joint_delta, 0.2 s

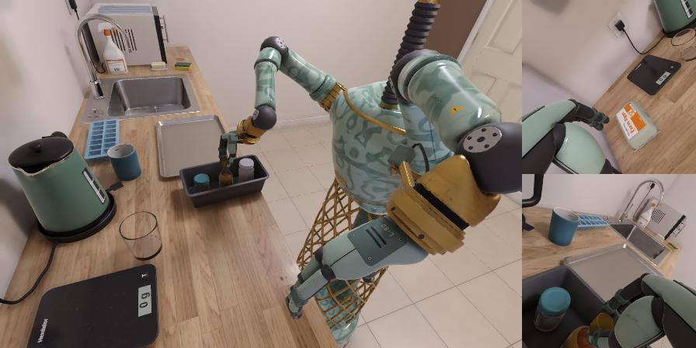R joints 128 18 52 109 -91 -86 160, 424 -149 117, 25 6 -97, 26 -97 1, 14, tips 14 23 105, 17 50 106, 3 50 105. L joints 149 -11 -66 90 -113 71 110, 406 333 278, 0 0 -100, -100 0 0, 81, tips 13 10 103, 18 -89 104, 3 -89 105. Torso joints 730. Camera 545 436 563, -29 -72 -64, -94 33 5

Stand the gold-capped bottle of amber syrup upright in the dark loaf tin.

R501500500499501499498486t500504499i500497499m501499499 L510494513532518485461490t500490501i500510501m500510500
